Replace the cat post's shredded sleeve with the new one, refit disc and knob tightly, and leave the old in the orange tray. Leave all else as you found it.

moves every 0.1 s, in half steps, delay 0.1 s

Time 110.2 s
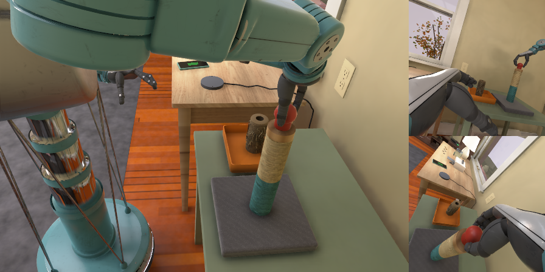C540 R543584369500600500550500587037t515520624i522572625m504571625e480515304 L449631459548536420414536465096t515512623i521394624m504394625e354578498

R500500500500494500500t500499500i500501500m500501500
R500500500502490500500t500499500i500502500m500502500
R500500500500478500500t500499500i500502500m500502500
R500500500500456500500t500498500i500502500m500503500
R500502500500432500500t500496500i500504500m500504500
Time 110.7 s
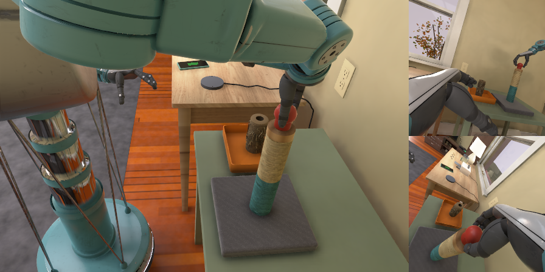C540 R543584369500600500532500595042t516517625i522575626m504574625e483515306 L449631459548536420414536465096t515512623i521394624m504394625e354578498

R500502500500410500500t500497500
R500500502500396500500t500499500i500502500
R502498502500390500500i499500500m500501500
R500500502500390500500e566508599
R500500500498390500500
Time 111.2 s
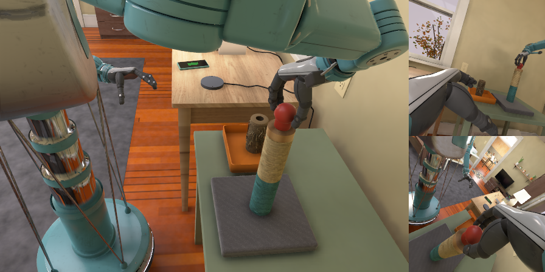C540 R543584369500600501443499582048t516515625i521578626m504577625e498518326 L449631459548536420414536465096t515512623i521394624m504394625e354578498

R500500500498390500500
R500500500498390500500
R500500500496390499500
R500500498496390497500
R502500498498390498500
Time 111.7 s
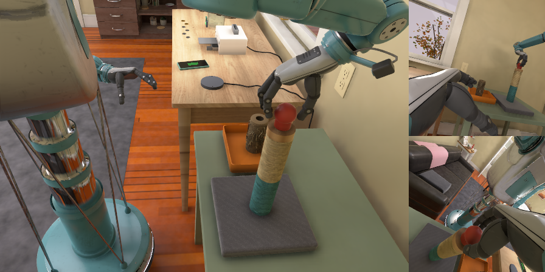C540 R543584369500600501400500494048t516515625i521578626m504578625e506519348 L449631459548536420414536465096t515512623i521394624m504394625e353578498

R502500498498390500500
R500500498496390499500
R500500500498390498500e499470484
R500500500500392498500
R500500498500392500500
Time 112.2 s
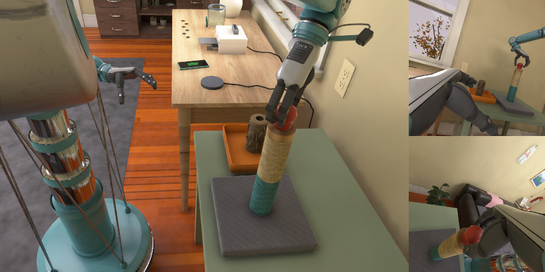C540 R543584369500600500463500407048t516515625i521578626m504578625e506513346 L449631459548536420414536465096t515512623i521394624m504394625e354578498

R500500500500392500500
R500500500500392500500
R500500500500392500500
R500500500502392500500e469482429
R500500500502392500500
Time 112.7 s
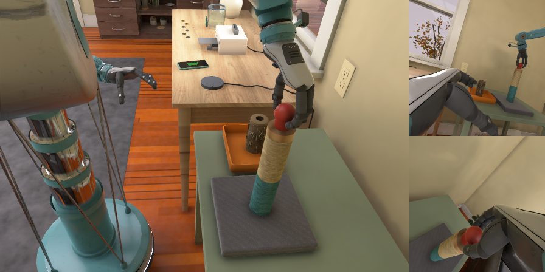C540 R543584369500600500560501420048t516515625i521578626m504578625e501508331 L449631459548536420414536465096t515512623i521394624m504394625e354578498

R498500502500392500500
R498500500500392500500e440518413
R500500498502392500500
R502500498502396500500
R500500498502402498500
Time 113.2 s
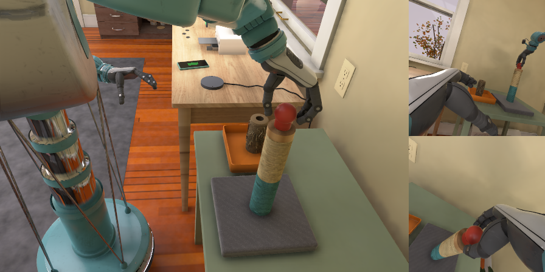C540 R543584369499600499600501508048t516515625i521578626m504578625e485511309 L449631459548536420414536465096t515512623i521394624m504394625e354578498

R500500498502410500500
R502500498502424500500
R504498499502442500500
R504498499502468498500
hold
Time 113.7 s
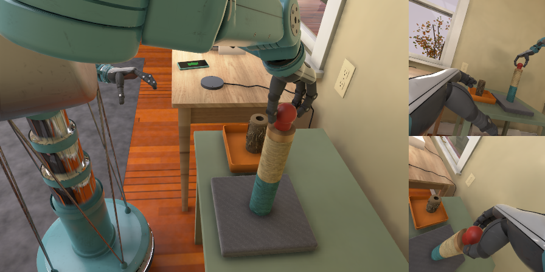C540 R543584369500600500582500557048t516515625i521578626m504578625e478513303 L449631459548536420414536465096t515512623i521394624m504394625e354578498

hold
hold
R500502498500502502500t500506500i500494500m500495500
R500500498498504502500
R500500498498508500500i500494500m500495500
R500500500500516500500t500501500i500498500m500499500
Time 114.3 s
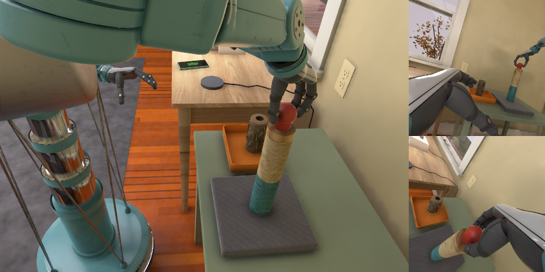C540 R543584369500600499584501555040t516519625i521574626m504573626e479513303 L449631459548536420414536465096t515512623i521394624m504394625e354578498

R498500500500536500500t501514497i499490498m500496499
R498500500500558500500t502528492i499481495m501492497
R500500500500582500500t503528492m501491497
R500500500500600500500t503525493
R502500500500608500500t503527492i499480494
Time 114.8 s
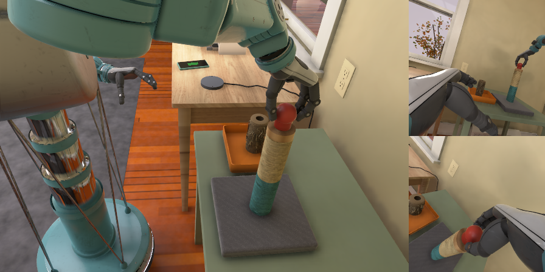C540 R543584369499600500600501507036t515521624i521573626m504572625e485512308 L449631459548536420414536465096t515512623i521394624m504394625e354578498

R502500500498610500500t503528492i499479494m500491497
R502500500498610500500t503526493i499481495m500492498
R500500500498610500500t503525493i499483496m500493498
R500500500498610500500t504524494i499484496m500494498
R502500500498610500500t503522494i499485496
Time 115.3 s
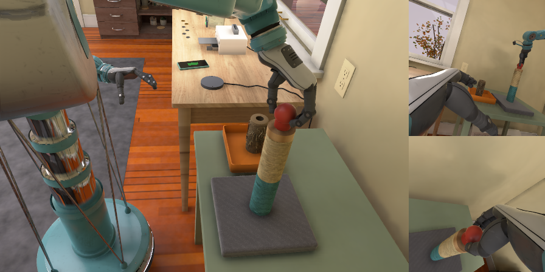C540 R543584369500600500558500419036t515521624i522573625m504572625e500513329 L449631459548536420414536465096t515512623i521394624m504394625e354578498

R502500498500610500500t503521494m500495498e529510569
R500500498500610502500t504520495i499486496e524502566
R500500500500610502500t504521495i499486497e520490565
R500500500498610500500t504524494i499485496e515492558
R500498500498610500500t504526493i499483496m501494498
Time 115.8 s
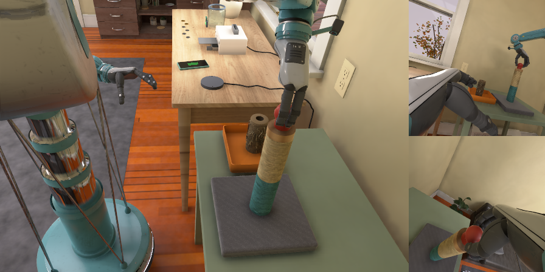C540 R543585369500600500452500412037t515520624i521573625m504571625e506513347 L449631459548536420414536465096t515512623i521394624m504394625e354578498

R500498498500610500500
R500498498500610500500t504526493
R500498498498608500500
R500500498500608500500
R500500498500610500500
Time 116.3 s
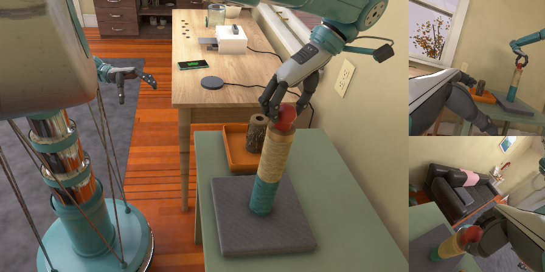C540 R543585369500600499401499485037t515521624i521573625m504571625e506519349 L449631459548536420414536465096t515512623i521394624m504394625e354578498

R500500498500610500500
R498500498500610498500
R498500498500610498500
R498500498502610500500
R498500498502610500500
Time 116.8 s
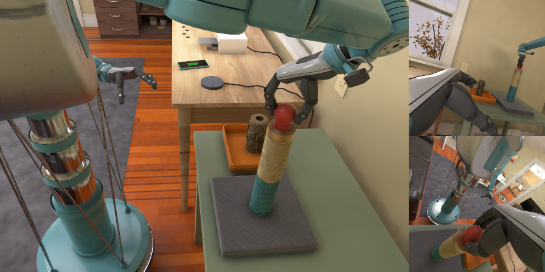C540 R543585369500600499436501577036t515521624i521573625m504571625e498519326 L449631459548536420414536465096t515512623i521394624m504394625e354578498

R498498498500608498500t505525494
R498498498500606498500
R498500498500602498500
R498500500502586498500t504523494i499483496
R498498500502566498500
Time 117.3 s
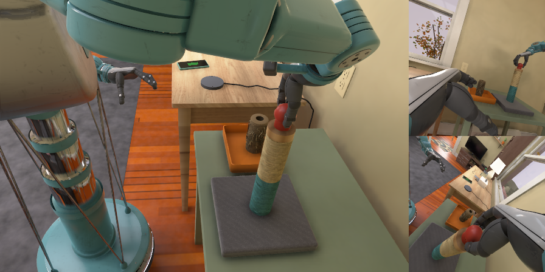C540 R543585369499600498527502596036t516521624i521573626m504572625e483515307 L449631459548536420414536465096t515512623i521394624m504394625e354578498

R498498500502538498500t503522494i499484496m500495499
R498498502500514498500
Rt503520495i499485496
Rt503514497i499488497m500497499
Rt503513497i499489497
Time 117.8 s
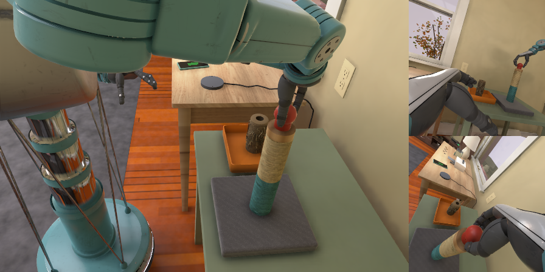C540 R543585369499600499549501587037t516521624i521573625m504572625e480515305 L449631459548536420414536465096t515512623i521394624m504394625e354578498

R498498502500498498500t501506499i500495499m500499499
R498498500500496498500t500501500i500500501m500501500
R500498500500492500500t500499500i500501500
R500498502500488500500t500499500i500501500m500502500
R500500500500470500500t500498500i500502500m500502500
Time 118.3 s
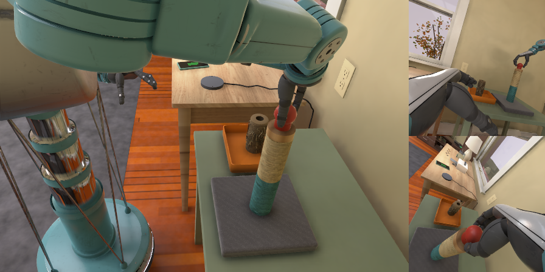C540 R543584369500600499542501591041t516518624i521576626m504574625e481515305 L449631459548536420414536465096t515512623i521394624m504394625e354578498

R500502498500448500500t500497500i500504500m500504500
R500502500500422502500e545502541
R502500502500402500500t500497500i500501500
R504496503502392500500t500499500
R500500500500390500500
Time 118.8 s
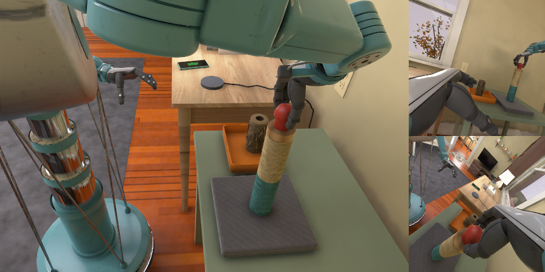C540 R543584369500600500462500592048t516515624i521578626m504578625e493517318 L449631459548536420414536465096t515512623i521394624m504394625e353578498

R500502500500390500500
R500500500498390500500
R500500500498390500500
R500500500498390500500
R500502500496390499500
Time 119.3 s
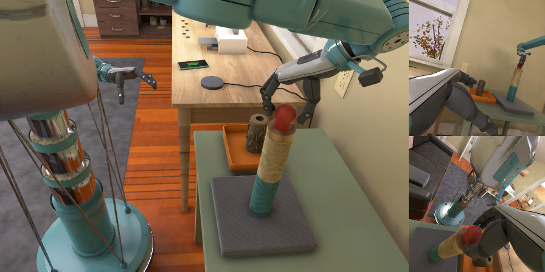C540 R543585369500600502403499526048t516515624i521578626m504578625e505520343 L449631459548536420414536465096t515512623i521394624m504394625e353578498

R500500498496390499500
R500500498496390499500e508478530
R500500498498390500500
R500500500498390500500
R500500500500392500500
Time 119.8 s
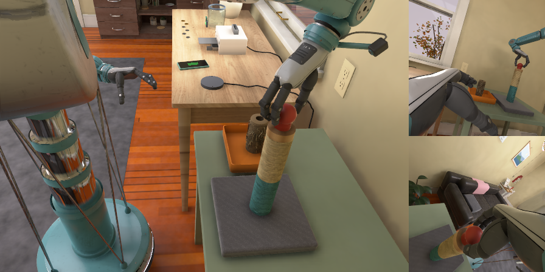C540 R543585369499600500436499423048t516515624i521578626m504578625e507515349 L449631459548536420414536465096t515512623i521394624m504394625e354578498

R502500500500392500500
R500500498500392500500
R500500498500392500500
R500500500502392500500
R500500500502392500500
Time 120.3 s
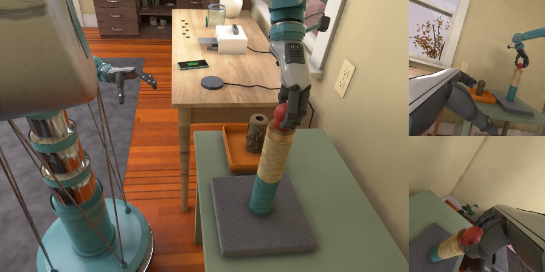C540 R543585369499600500522500402048t516515624i521578626m504578625e503509337 L449631459548536420414536465096t515512623i521394624m504394625e354578498

R498500500500392500500e467484428
R498500502500392500500
R500500502502392500500e446512414
R500500500502392500500
R501500496502394500500
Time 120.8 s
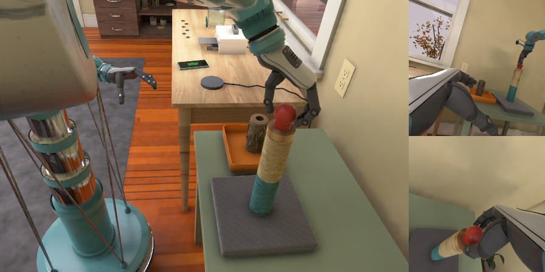C540 R543585369499600499595500468048t516515624i521578626m504578625e491510315 L449631459548536420414536465096t515512623i521394624m504394625e354578498

R500500498502398500500
R500500498502404500500
R502500498502416500500
R502500498502432500500
R504498499502452500500
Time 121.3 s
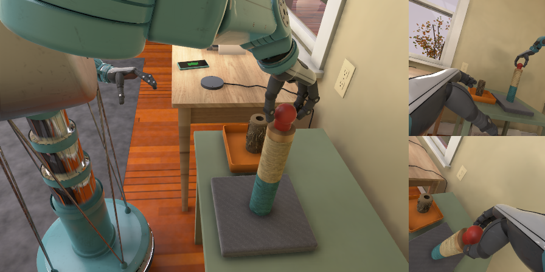C540 R543585369499600499587501549048t516515624i521578626m504578625e479513303 L449631459548536420414536465096t515512623i521394624m504394625e354578498

R504498499502476500500
hold
hold
hold
hold
R500500500500502498500t499502500i500497499m500498500
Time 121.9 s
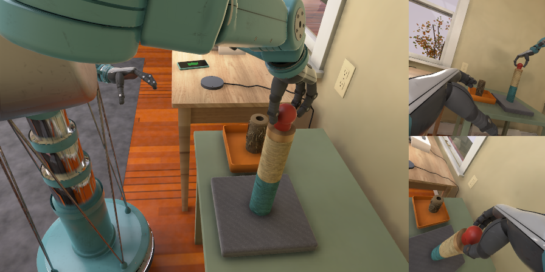C540 R543585369499600500582501558048t516515624i521578626m504578625e479513303 L449631459548536420414536465096t515512623i521394624m504394625e354578498

R500500500500504498500t499505500i500494499m500496500
R498500500500510498500m500496500
R498500500498516500500t500505500i500496500m500496500
R500500500498534500500t500499500i500501500m500496500
R500500500500558500500t501500500m501500500
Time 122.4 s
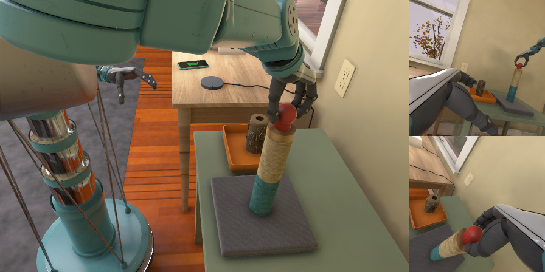C540 R543585369500600499592500539041t514518624i521575625m504573625e479513303 L449631459548536420414536465096t515512623i521394624m504394625e354578498

R500500500500582500500t502514497i499491498m501497499
R500500502500600500500t503529492i499482496m501492497
R500500502500608498500t504537487i499476493m500488496
R502498502500610498500t504535488
R502498500500610500500t504535487i499476493m500487496
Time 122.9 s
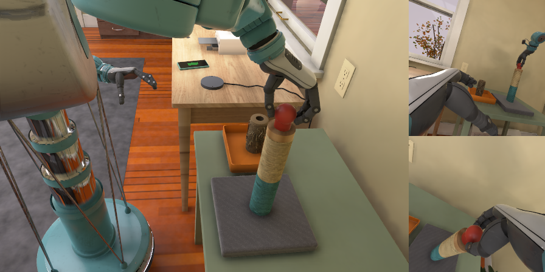C540 R543585369500600501586500449036t514522624i521573625m504572625e492512316 L449631459548536420414536465096t515512623i521394624m504394625e354578498

R502498500500610500500t504535488
R502498500498610500500t504533489i499478494m501489497
R500498500498612502500t504530490i499481495m501490497
R500498500500612502500t504528492i499483496m500492498e531510571
R500500500500610500500t504525493i499485497e524500566
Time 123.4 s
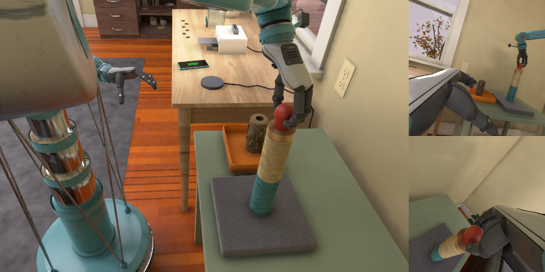C540 R543585369500600500511500401036t514521624i522573625m504572625e503514337 L449631459548536420414536465096t515512623i521394624m504394625e353578498

R500500500498608500500t504523494i499486497m500493498e520490565
R500500498500610500500t504522494e515492556
R500500498500610500500t503521495i499487497
R500500498500608500500m500494498
R500500500500608500500t504521495i499486497m500493498
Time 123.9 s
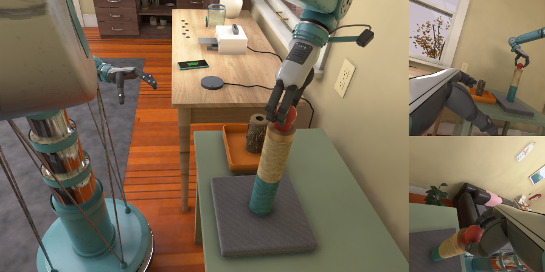C540 R543585369500600499421500439037t514521624i522573625m504572625e507516350 L449631459548536420414536465096t515512623i521394624m504394625e354578498

R498500500500610498500t504523494
R498500500502610498500t504524494i499485497
R500500498502608500500t503526493i499484496m500492498
R500500498502608500500
R498500500500610500500
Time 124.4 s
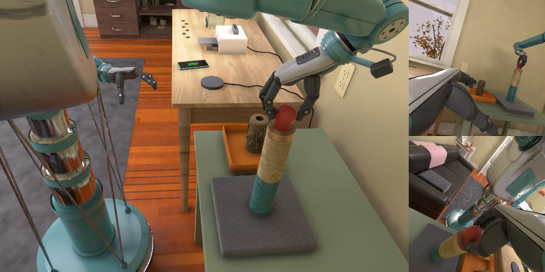C540 R543585369500600499407500536036t515521624i522573625m504572625e504520341 L449631459548536420414536465096t515512623i521394624m504394625e354578498

R498500500500610498500
R498500500502608498500
R498500500502610498500
R498500500502610498500
R498500500502606498500
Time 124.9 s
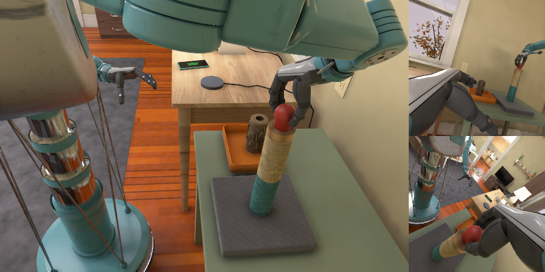C540 R543585369500600499483501598036t515521624i522573625m503571625e491517315 L449631459548536420414536465096t515512623i521394624m504394625e354578498

R498500498500600498500
R498500500500584498500t503525493m501493498
R498500500502566498500
R498498502502538498500
R498498502500514498500
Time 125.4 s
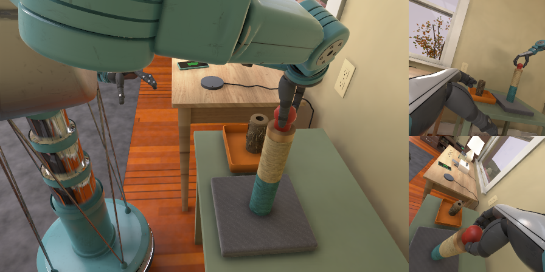C540 R543585369499600500549501587036t514521624i522573625m504572625e480515305 L449631459548536420414536465096t515512623i521394624m504394625e354578498

hold
hold
R500498502500496498500t504521495i499487497m500494498
R500498502500494500500t501509498i499494499m500497499
R500498502500492500500t499500500i500501500m500501500
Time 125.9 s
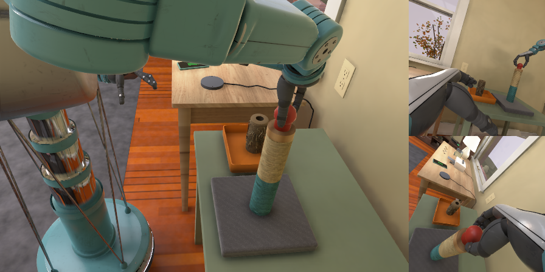C540 R543585369500600500548500588038t515520624i521573625m504572625e480515304 L449631459548536420414536465096t515512623i521394624m504394625e354578498

R500498502500484500500t499499500
R500500500500464500500t500499500i500502500m500502500
R500500498500444500500t500499500i500502500m500503500
R500500500500422500500t500497500i500504500m500504500e541502539
R500502500498404500500
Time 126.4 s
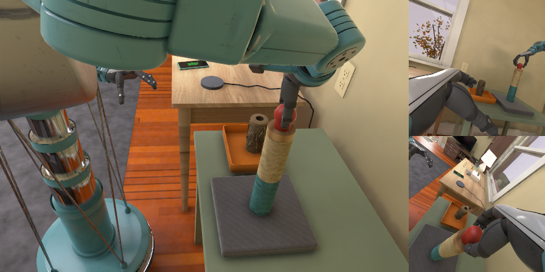C540 R543585369500600500500500600045t514517624i521577625m504576625e486516310 L449631459548536420414536465096t515512623i521394624m504394625e354578498

R502498500498396500500i500501500
R500502502500396502500
R500500502500396500500t501500500
R500502500498396500500
R500502498496396499500
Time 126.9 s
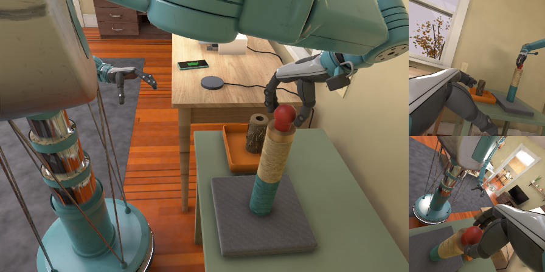C540 R543585369501600501417500556047t515516624i521578625m504578625e501519332 L449631459548536420414536465096t515512623i521394624m504394625e353578498

R500500500496396499500
R500500500496396499500
R500500498496396499500
R500500498496394499500e511484537
R502502498496394499500
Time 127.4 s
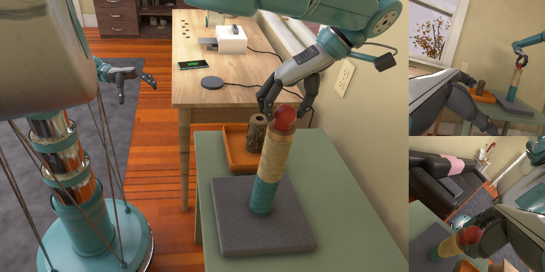C540 R543585369500600501404500473047t515516624i521578625m504578625e506518349 L449631459548536420414536465096t515512623i521394624m504394625e354578498

R502500498498396500500
R500500498498398500500
R500500498498398500500
R500500500500396500500
R500500500500396500500e488472457
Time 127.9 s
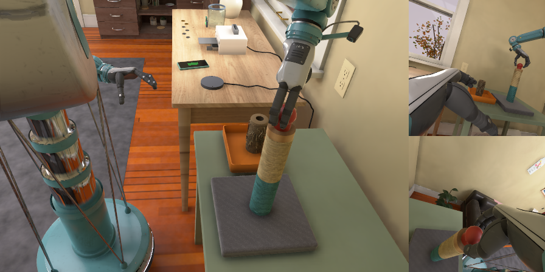C540 R543585369500600500479500402047t515516624i521578625m504578625e506513344 L449631459548536420414536465096t515512623i521394624m504394625e354578498

R500500500500398500500
R500500500500398500500
R498500500500398500500
R498500500500398500500
R500500500500402500500
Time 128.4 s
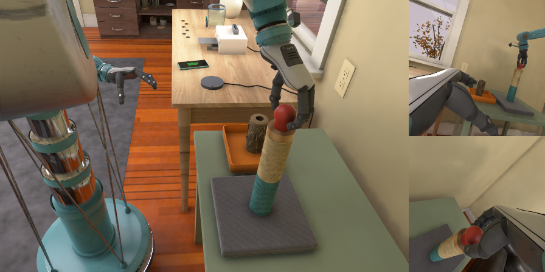C540 R543585369500600500568499427047t515516624i521578625m504578625e499508328 L449631459548536420414536465096t515512623i521394624m504394625e354578498

R500500500500418500500
R500500500500438500500
R500500500500466500500
hold
hold
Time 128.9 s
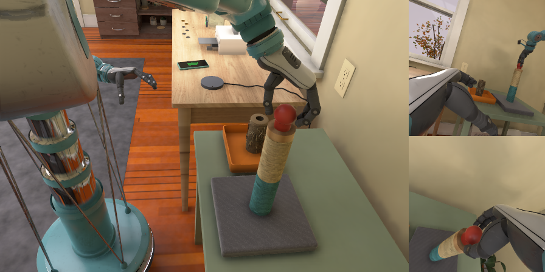C540 R543585369501600499591499458047t515516624i521578625m504578625e493509317 L449631459548536420414536465096t515512623i521394624m504394625e354578498

R502500500502502500500t500503500i500498500m500497500
R502500500502506502500t500505500i500495500m500495500
R500500500502510502500
R500500500500516500500t500504500i500495500m500495500
R500500500500534500500t501500500i499500500m501500500
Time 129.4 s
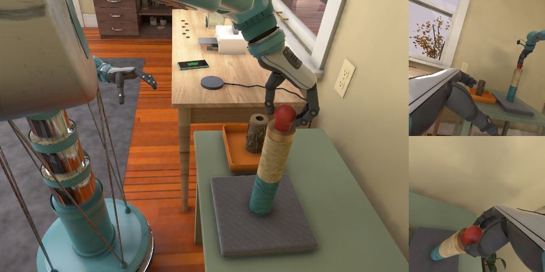C540 R543585369500600500587500451040t515519624i522574625m504573625e494509319 L449631459548536420414536465096t515512623i521394624m504394625e354578498

R500500500500556500500t501514498i499492499m500496499
R500500500500578500500t503528492i499483496m500492497
R500500502500590500500t504537487i499476493m500487496
R500498500498596502500
R500498500498596502500t504536487i499474492m501486496
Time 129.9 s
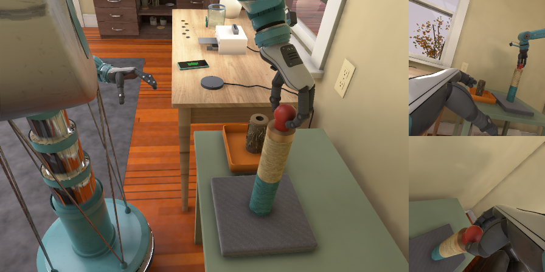C540 R543585369499600500525501403036t515522624i521573625m504572625e502510334 L449631459548536420414536465096t515512623i521394624m504394625e353578498

R500498500500596500500
R500498500500596500500
R500498500500596500500i498475492e515504550
R500498500498596500500
R500498500498596500500
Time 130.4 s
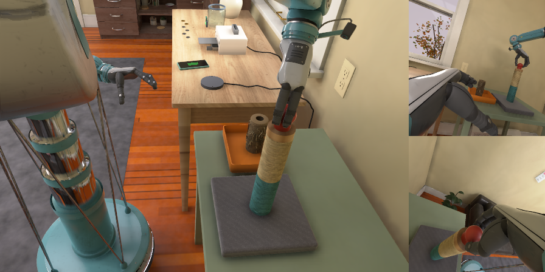C540 R543585369500600500446500416036t515522624i521573625m504572625e506514347 L449631459548536420414536465096t515512623i521394624m504394625e354578498

R500498500500596500500
R500498500500596500500
R498498500500596500500
R498498500500596500500
R500498500500594500500
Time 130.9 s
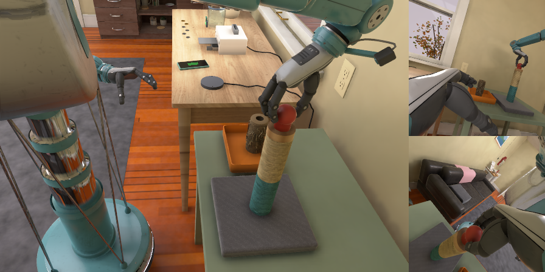C540 R543585369500600500400500491036t515521624i521573625m504572625e506519349 L449631459548536420414536465096t515512623i521394624m504394625e354578498

R500496500500582500500
R500496502500568502500
R500496502500554502500
R498496502500544500500
R498496502500538500500
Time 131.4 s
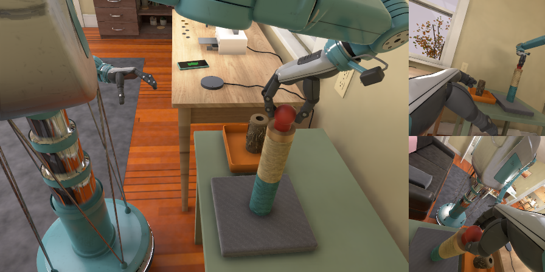C540 R543585369500600500415500552036t514521624i521573625m504572625e503520338 L449631459548536420414536465096t515512623i521394624m504394625e354578498

R500496502502536500500
R500496502502536500500
R500496502500538500500
R500496502500538500500
R500496502502538500500t506537486
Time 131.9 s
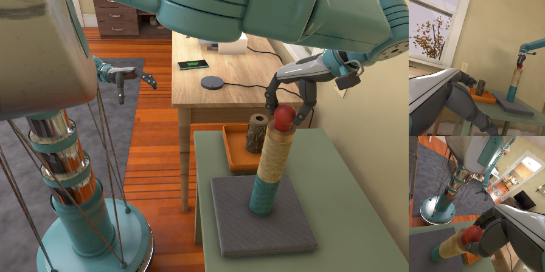C540 R543585369500600500435500576036t513521624i522573625m504572625e499519329 L449631459548536420414536465096t515512623i521394624m504394625e354578498

R500496502502538500500
R500496502500538500500
R500496502500538500500
R502496502502536500500t509537486
R502496502502522500500
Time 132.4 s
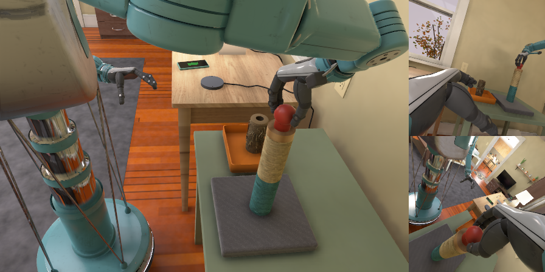C540 R543585369499600500466499594036t511521624i522572625m504572625e494519320 L449631459548536420414536465096t515512623i521394624m504394625e354578498

hold
Rt511537486
hold
R502496502500504498500
R502496502500514498500t512537486
R500496502500526500500
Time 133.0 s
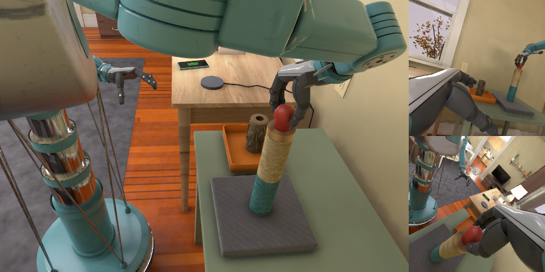C540 R543585369500600500470500596036t512521624i522572625m504572625e493518318 L449631459548536420414536465096t515512623i521394624m504394625e354578498

R500496502500532500500
R500496502500534500500
R500496502500534500500
R500496502500534500500t513538486
R500494502502534500500
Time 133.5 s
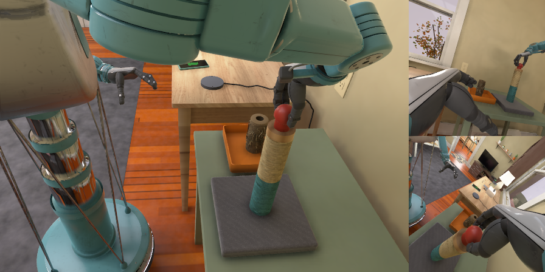C540 R543585369500600500496500600035t511521624i522572625m504571625e488517312 L449631459548536420414536465096t515512623i521394624m504394625e354578498

R500494502502532500500
R500494502500520500500t515538485
hold
Rt517538485
hold
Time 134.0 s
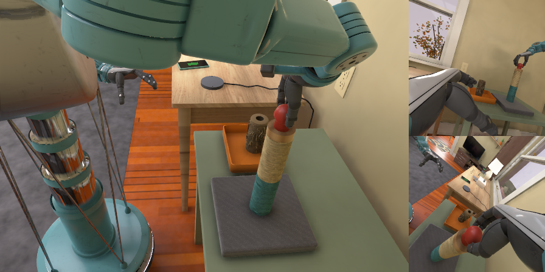C540 R543585369499600501512500599035t510521624i522572625m504571625e486516309 L449631459548536420414536465096t515512623i521394624m504394625e354578498

R500496502t514530491i498482495m500491497
R500498500500500500500t505510499i499494499m500497499
R500500500500498500500t500499500i500501500m500501500
R500502500500498500500t500499500i500501500m500501500
R500500500t500499500i500502500m500502500
Rt500499500i500502500m500503500
